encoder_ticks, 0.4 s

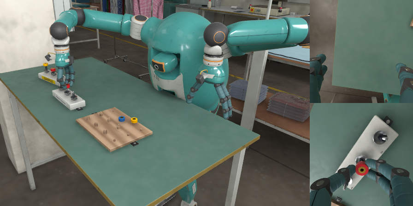R joints 101 77 -75 104 98 -86 -162, 497 -270 81, 0 0 -100, -86 -51 0, 17, tips 0 -18 145, 12 16 146, -12 16 147. L joints 86 110 -56 128 -70 87 -48, 352 361 139, 0 0 -100, 0 -100 0, 126, tips 0 75 145, 12 -74 147, -12 -74 147. Torso joints 428. Camera 1068 763 531, -67 -60 -43, -67 74 2
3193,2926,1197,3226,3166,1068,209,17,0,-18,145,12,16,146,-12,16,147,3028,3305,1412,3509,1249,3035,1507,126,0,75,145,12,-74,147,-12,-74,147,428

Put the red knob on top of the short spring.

3182,2923,1194,3227,3157,1079,210,2,0,-14,144,12,13,146,-12,13,145,3028,3305,1412,3509,1248,3035,1507,126,0,75,145,12,-74,147,-12,-74,147,428
